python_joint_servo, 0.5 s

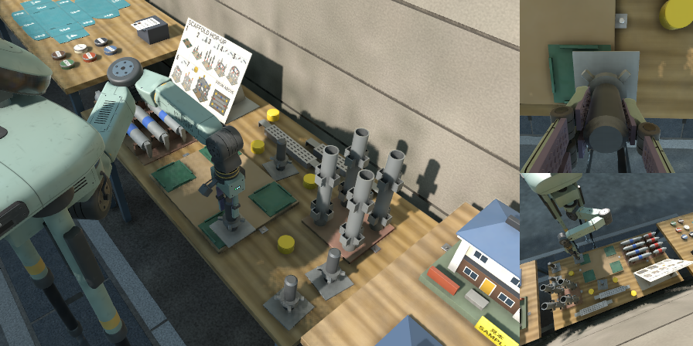R joints -29 105 84 132 77 85 95, 509 -217 844, 5 1 -100, -31 -95 -3, 32. Torso joints 603. Base. Camera -138 -726 1770, 61 39 -69, 54 -84 0
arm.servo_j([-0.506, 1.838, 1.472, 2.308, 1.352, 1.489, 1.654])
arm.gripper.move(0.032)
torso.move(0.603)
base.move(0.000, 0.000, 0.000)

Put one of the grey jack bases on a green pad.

arm.servo_j([-0.650, 1.807, 1.521, 2.376, 1.432, 1.471, 1.736])
arm.gripper.move(0.000)
